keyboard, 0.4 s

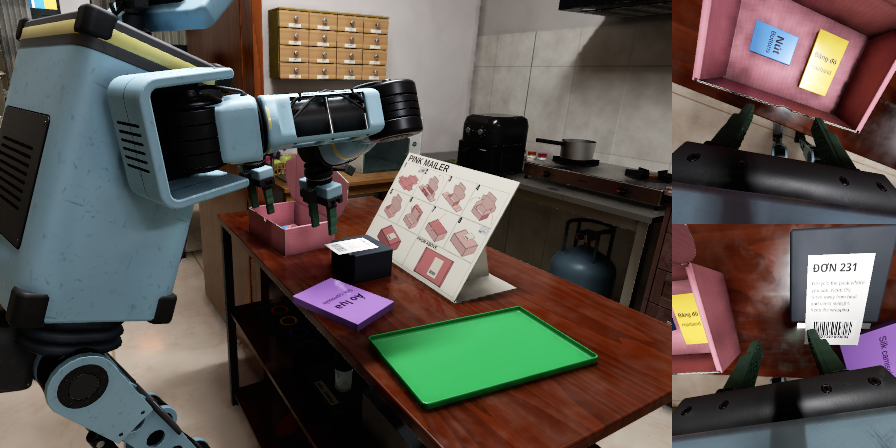R -23 367 1108, 9 99 13, 65 4 -76, 58. L -203 366 1273, 14 99 8, 64 -2 -77, 74. Base. Camera 481, 1 31 95, 100 -2 0

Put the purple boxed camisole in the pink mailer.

R> d45 f2 s82 k1 q3 j1 x6 L> d38 f12 s82 k1 q3 j1 x4
